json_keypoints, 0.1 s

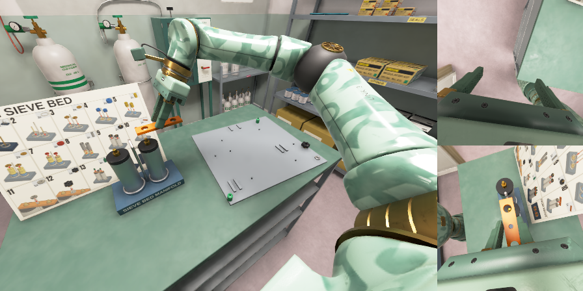R 560 -120 235, 1 54 -84, 100 -3 -1, 29. L 409 407 232, 0 0 -100, 0 -100 0, 110. Base. Head -34 40. Camera 162 -48 460, 63 -43 -65, -56 -83 0
{"right": {"points": [558.4, -185.5, 335.9, 535.2, -119.7, 235.2, 584.3, -121.1, 234.9]}, "left": {"points": [409.5, 406.4, 352.2, 409.4, 341.5, 232.2, 409.3, 471.5, 232.3]}, "base": [0.0, 0.0, 0.000], "head": [-0.598, 0.701]}

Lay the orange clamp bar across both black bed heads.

{"right": {"points": [560.6, -135.8, 339.3, 541.7, -69.8, 239.0, 580.8, -70.2, 238.9]}, "left": {"points": [409.4, 406.5, 352.2, 409.4, 341.5, 232.3, 409.3, 471.5, 232.2]}, "base": [0.0, 0.1, 0.000], "head": [-0.596, 0.701]}
